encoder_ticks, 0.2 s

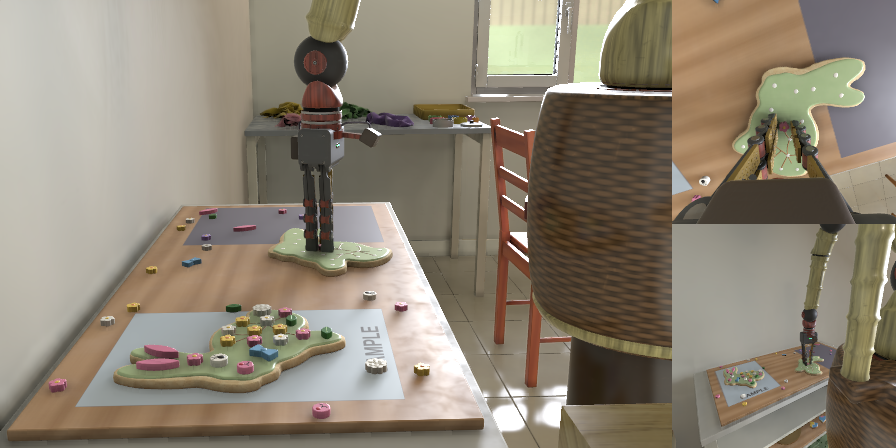R joints -9 29 41 94 0 15 5, 516 73 46, 0 0 -100, 7 -100 0, 22. Torso joints 368. Base. Camera 118 1092 353, 33 -91 -25, -94 -34 -1
1951,2376,2516,3119,2046,2223,2100,22,368,0,0,2048

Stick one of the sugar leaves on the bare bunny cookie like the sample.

1950,2361,2512,3129,2044,2234,2102,18,368,0,0,2048
